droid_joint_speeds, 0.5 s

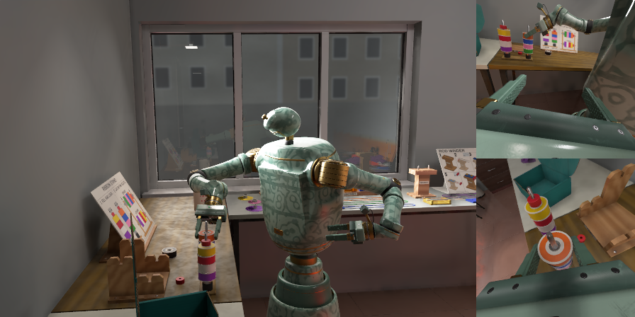R joints 85 21 -85 105 56 -62 -114, 557 73 964, 56 57 -60, 71 -70 0, 59. L joints -66 5 50 136 164 -93 103, 148 285 943, 62 -77 -15, -78 -63 -4, 110. Torso joints 275. Base. Camera 1172 1167 1419, -56 -81 -14, -82 57 -2

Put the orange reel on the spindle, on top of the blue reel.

[-0.01, 0.00, 0.00, 0.00, -0.02, 0.01, -0.01, 0.28, 0.00, 0.00, 0.00, 0.00, 0.00, 0.00, 0.00, 0.00, 0.000, 0.000, 0.000, 0.000]
